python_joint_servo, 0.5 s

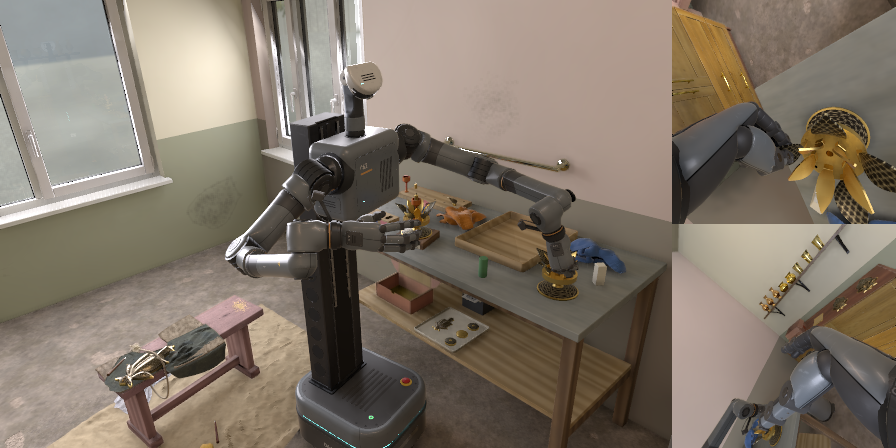R joints -22 51 36 111 -50 56 -154, 440 -343 456, 20 98 -6, 98 -20 -2, 96, tips 17 -10 123, 28 100 125, 6 105 125, -18 104 121. L joints 52 44 -46 70 -137 76 129, 661 255 123, 21 75 -63, -37 66 66, 0, tips 17 -40 123, 24 -53 125, 6 -53 124, -14 -43 56. Torso joints 662. Base. Camera 1044 -1224 933, -61 68 -41, 76 65 -7
right.servo_j([-0.379, 0.886, 0.630, 1.945, -0.878, 0.970, -2.684])
right.gripper.move(0.096)
right.move_thumb(0.017, -0.010, 0.123)
right.move_index(0.028, 0.100, 0.125)
right.move_middle(0.006, 0.105, 0.125)
right.move_ring(-0.018, 0.104, 0.121)
left.servo_j([0.912, 0.761, -0.798, 1.224, -2.388, 1.330, 2.256])
left.gripper.move(0.000)
left.move_thumb(0.017, -0.040, 0.123)
left.move_index(0.024, -0.053, 0.125)
left.move_middle(0.006, -0.053, 0.124)
left.move_ring(-0.014, -0.043, 0.056)
torso.move(0.662)
base.move(0.000, 0.000, 0.000)

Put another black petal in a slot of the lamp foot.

right.servo_j([-0.380, 0.885, 0.631, 1.945, -0.877, 0.970, -2.685])
right.move_thumb(0.017, -0.011, 0.122)
right.move_index(0.029, 0.104, 0.124)
right.move_ring(-0.018, 0.105, 0.121)
left.servo_j([0.900, 0.750, -0.807, 1.209, -2.399, 1.307, 2.260])
left.move_thumb(0.022, -0.063, 0.113)
left.move_index(0.023, -0.037, 0.117)
left.move_middle(0.006, -0.044, 0.120)
